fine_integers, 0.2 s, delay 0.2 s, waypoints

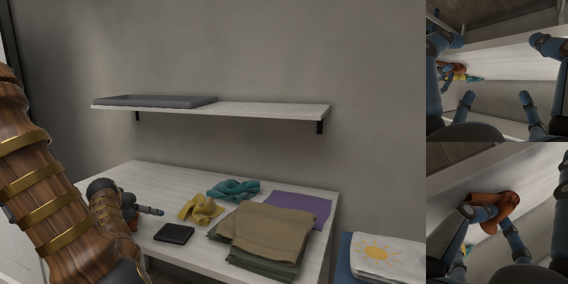R 562 -32 41, 62 42 -66, 55 37 75, 5, tips 0 -11 178, 128 0 172, 0 14 179, -128 0 172. L 446 261 78, 61 -35 -71, -15 83 -54, 140, tips 0 80 179, 80 0 179, 0 -80 179, -80 0 179. Base. Camera -96 -758 545, 85 46 -25, 47 -88 -3
56215,-3186,4070,12014,22634,10210,523,0,-1125,17833,12829,-16,17155,41,1358,17936,-12822,-1,17157,44648,26064,7759,-4333,24241,-6528,13986,0,7970,17896,7975,-25,17886,-36,-7976,17926,-7976,1,17906,0,0,0

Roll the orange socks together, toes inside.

56014,-3340,4184,12530,23364,9067,4976,0,-3425,17833,14636,-16,15733,41,3758,17836,-14722,-1,15657,44666,26127,7697,-4337,24240,-6545,13983,0,7916,17888,7937,-25,17882,-36,-7943,17922,-7936,1,17902,-30,-14,0
